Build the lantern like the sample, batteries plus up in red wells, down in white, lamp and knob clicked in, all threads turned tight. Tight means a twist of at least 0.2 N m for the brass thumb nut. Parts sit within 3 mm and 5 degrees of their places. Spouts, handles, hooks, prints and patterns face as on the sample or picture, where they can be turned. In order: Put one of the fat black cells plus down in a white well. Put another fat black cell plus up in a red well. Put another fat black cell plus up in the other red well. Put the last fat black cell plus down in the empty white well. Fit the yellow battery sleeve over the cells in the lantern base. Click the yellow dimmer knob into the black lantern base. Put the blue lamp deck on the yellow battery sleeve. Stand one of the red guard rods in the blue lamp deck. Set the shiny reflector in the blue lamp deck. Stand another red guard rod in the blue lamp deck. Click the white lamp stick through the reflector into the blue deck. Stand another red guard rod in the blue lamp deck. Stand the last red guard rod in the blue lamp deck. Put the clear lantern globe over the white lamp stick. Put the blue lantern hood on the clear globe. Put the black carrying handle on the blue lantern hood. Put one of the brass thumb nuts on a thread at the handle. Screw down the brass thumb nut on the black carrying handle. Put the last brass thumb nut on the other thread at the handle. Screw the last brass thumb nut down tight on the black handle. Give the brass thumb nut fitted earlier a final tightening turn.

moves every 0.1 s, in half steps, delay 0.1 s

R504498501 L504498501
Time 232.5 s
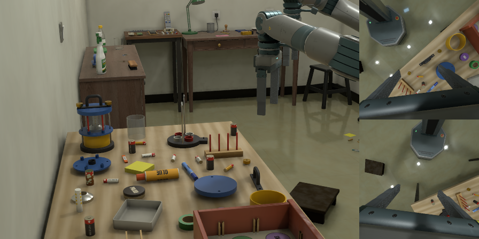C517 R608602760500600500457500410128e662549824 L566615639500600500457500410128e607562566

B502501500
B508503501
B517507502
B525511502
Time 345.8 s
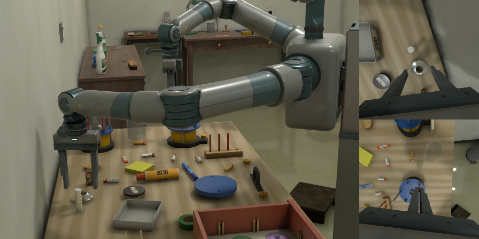C517 R488634737501600500508500600005e548545794 L421663605500600500400500508078e499591569

hold
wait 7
R504500500
R506504500
R506508500
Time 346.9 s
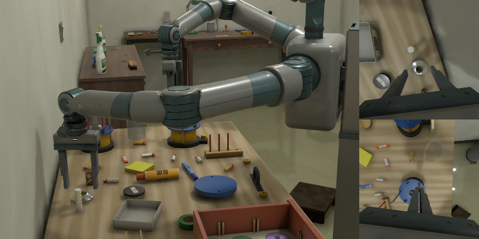C517 R488635737500600500508500600005e548546794 L421663605500600500400500508078e499591569

R506510500
R504510501
R504510501
R504512501
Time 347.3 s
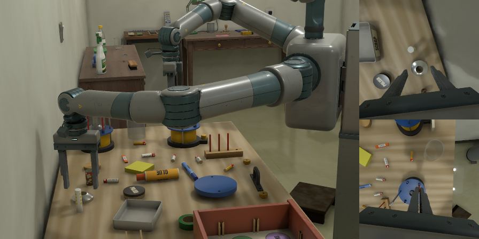C517 R488637737500600500508500600005e547547794 L421663605500600500400500508078e499591569

R504512501
R504512501
R502512501
R502512501
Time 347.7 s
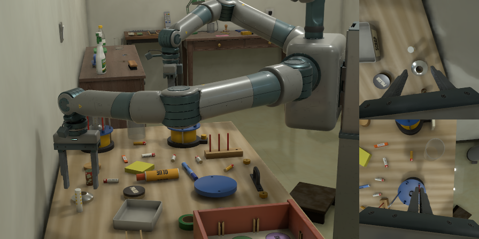C517 R489639737500600500508500600005e547548795 L421663605500600500400500508078e499591569

R502512501
R502510501
R502498501
hold
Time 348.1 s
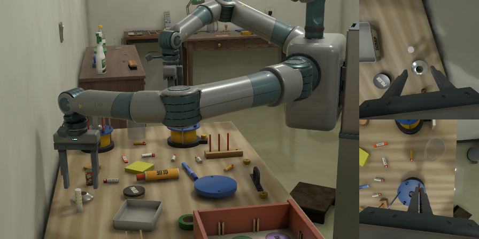C517 R488640737500600500508500600005e546548795 L421663605500600500400500508078e499591569

hold
hold
R504498501
hold
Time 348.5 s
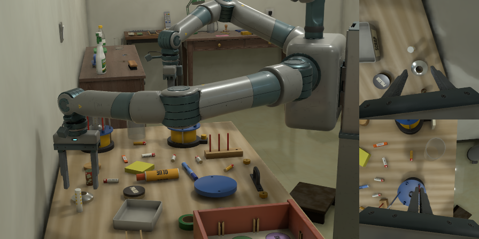C517 R488640737501600500508500600005e546548794 L421664606500600500400500508078e499591569

R504498501499500502513 L503502503
L502514505
L502528505
L502540505
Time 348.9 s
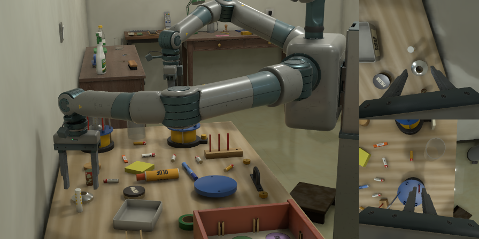C517 R489640737500600500508500600018e547548795 L421664606500600500400500508078e499591569

L501542503
L502538501
L502526501
L504514501
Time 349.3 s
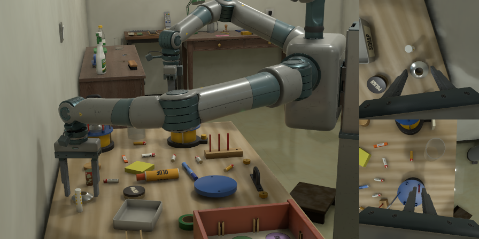C517 R488640737500600500508500600018e547548795 L421671606500600500400500508078e498594570

hold
hold
L502498501500500500482
hold
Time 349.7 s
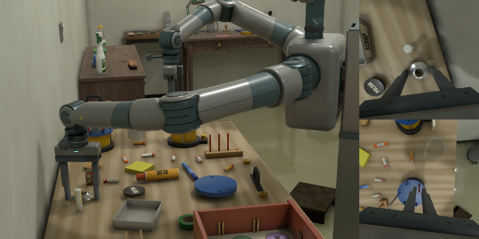C517 R489640737500600500508500600018e547548795 L421673606500600500400500508078e498595570

hold
hold
hold
L504498501500500500494
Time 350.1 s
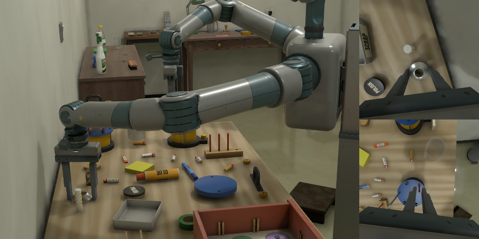C517 R489640737500600500508500600018e547548795 L421673606500600500400500508065e498595570

hold
hold
hold
R502488501 L502486501
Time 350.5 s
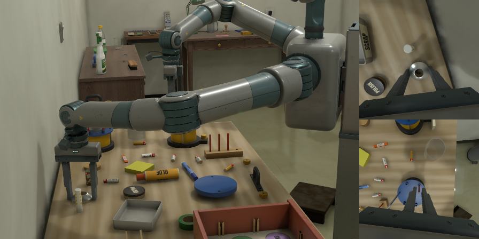C517 R488640737500600500508500600018e547548795 L421673606500600500400500508065e498595570

R502472501 L502470501
R504442501 L502438501
R506414502 L504406501
R513386505e511474498 L504374501e497452503
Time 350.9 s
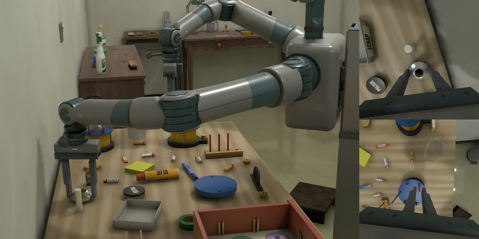C517 R488637737500600500508500600018e548547795 L421670606500600500400500508065e498594570

R527368508e537440499 L504350501e495442507
R553370518e554430514 L504336501e492438514
R579382528e572426530 L505332504e490438520
R610412538e583444553 L515338516e490440522
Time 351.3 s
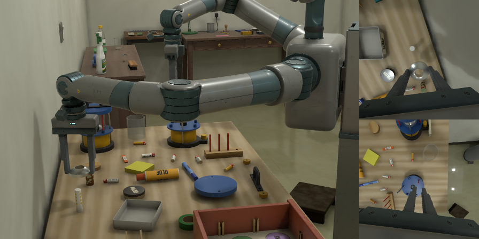C517 R491618738499600500508500600018e554538796 L421648606500600501400500508065e499586570

R631440548e594458568 L525352535e491444524
R646466554e601470577 L543382566e492456521
R654482557 L560414596e493468519
R656490557 L576448619e491482518
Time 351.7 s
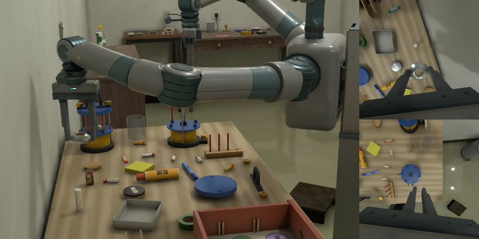C517 R510606744499600500508500600018e569529806 L424624611500600501400500508065e498576572

R656492556 L586474634e488490521
R653496554 L592490640e483494528
R648500550 L593496643e478494536
R625512543 L594498645e475490544
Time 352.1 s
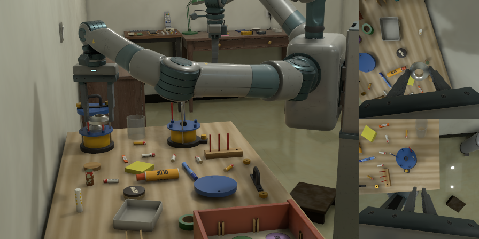C517 R535604753499600500508500600018e589527819 L436618630499600500400499508065e497574575

R599522533 L594500645
R562528522 L594500647
R534528511 L594500647
R513520505 L592500646e463480586
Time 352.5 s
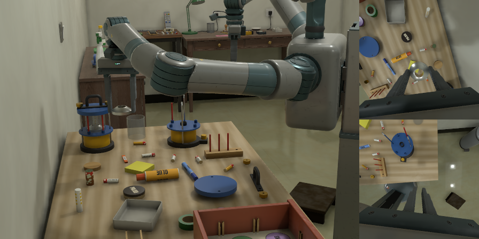C517 R552607759499600500508500600018e602530827 L451618653499600500400499508065e493572582

L594500645
L594498645
R504500500 L594498645
L595498643e469478621
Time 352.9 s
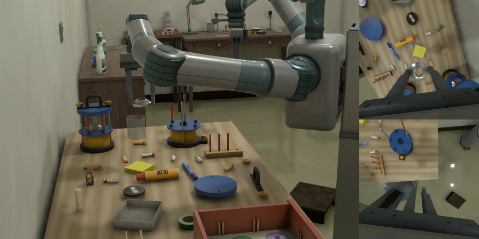C517 R553610759500600500508500600018e602531828 L466618677500600500400500508065e487568597

L593500643e475476627
L593498643
L593500643
L591506642
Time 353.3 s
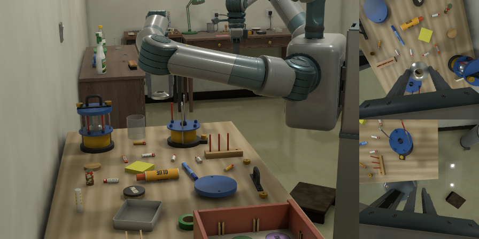C517 R553610759500600500508500600018e602531828 L481618700500600500400500508065e483564616

L588518634e498492640
L576546615
L560576589
L539608555
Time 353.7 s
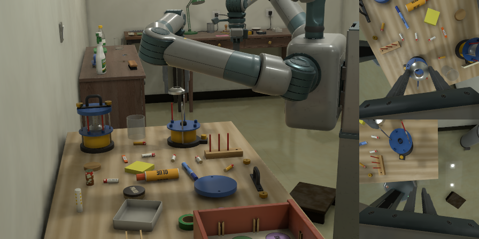C517 R554610760500600500508500600018e602531828 L495620722500600499400500508065e482562639

L521624529
L509620510
L504602501e492558505
L503572499e495540502
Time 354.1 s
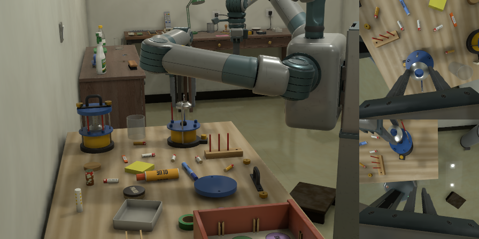C517 R554610760500600500508500600018e602531828 L500639729500600500400500508065e480573647

L501544498
hold
L501508496
hold
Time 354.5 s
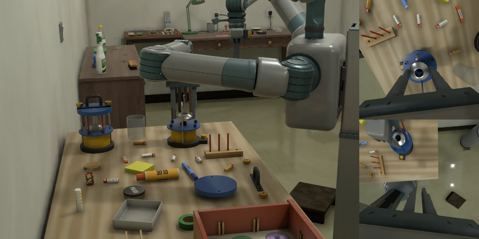C517 R554610760500600500508500600018e602531828 L500649730500600500400500508065e480578647

hold
L501498498
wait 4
R500498496 L501500496
L500500496
hold
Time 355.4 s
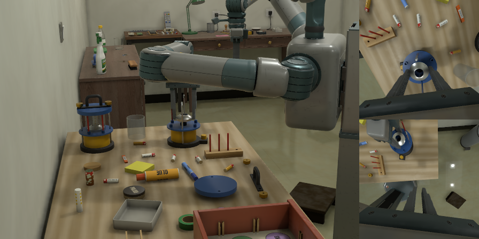C517 R554610760500600500508500600018e602531828 L500649729500600500400500508065e480578647

R500498496
L501498496
hold
hold
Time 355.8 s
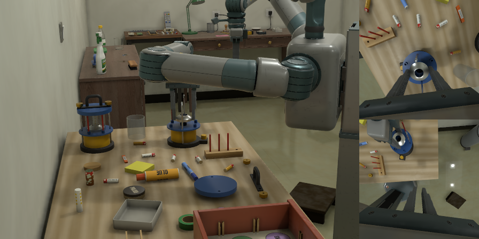C517 R553610759500600500508500600018e602531828 L500649729500600500400500508065e480578646

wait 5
L501500498
L498504499
L497508501
L498510499
L500512500
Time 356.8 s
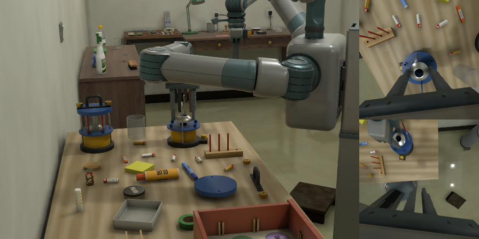C517 R553610759500600500508500600018e602531828 L499650729500600500400500508065e480579646

L501512498
L501512498
L501512498
L501514498
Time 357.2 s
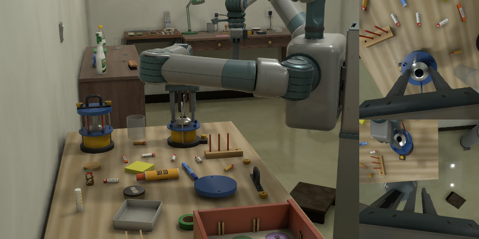C517 R553610759500600500508500600018e602531828 L499652729500600500400500508065e480580647

L501514498
L503514499
L503512499
L503510499
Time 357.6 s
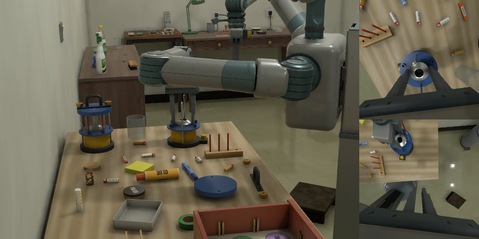C517 R553610759500600500508500600018e602531828 L499655729500600500400500508065e479582647

L501498498
hold
hold
hold
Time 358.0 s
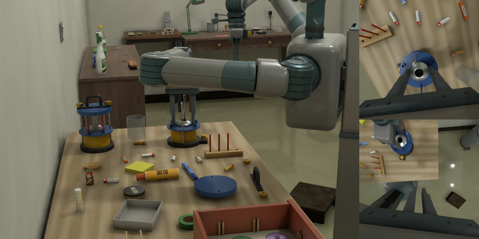C517 R553610759500600500508500600018e602531828 L499655729500600500400500508065e479582647

hold
hold
L503498497500500500510
L503498497500500500509
hold
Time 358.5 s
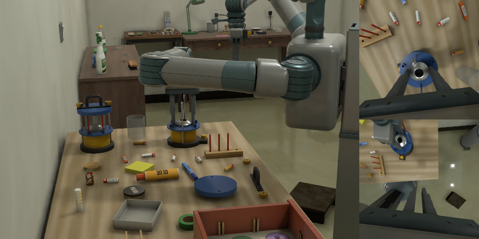C517 R553610759500600500508500600018e602531828 L499655729500600500400500508075e479582647

hold
R501500496 L501496498
R499502487 L501486498
R496508471 L500470494
R492518443 L499452480
